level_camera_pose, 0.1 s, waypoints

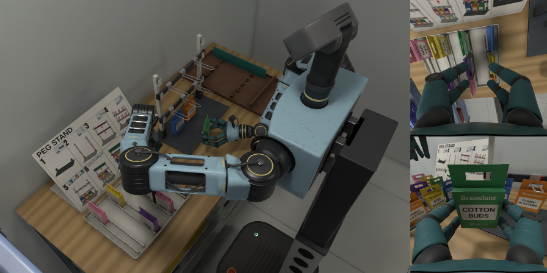R 11 1114 933, -98 17 11, 11 2 99, 64, tips 18 -40 131, 19 41 131, -19 41 131, -19 -40 131. L -212 1025 753, -10 99 3, 70 5 71, 33, tips 19 24 131, 19 -24 131, -19 -25 131, -19 25 131. Base. Camera 2015, 0 77 63, 100 0 0
R503779483402517511511502599064t500500500i500500500m500500500r500500500 L447756438490599503570505571033t500500500i500500500m500500500r500500500 B500500500

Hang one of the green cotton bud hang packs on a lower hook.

R513786514410519539540501592050t500507500i500489499m500490499r500509499 L429773437480597514559501581033t500501500
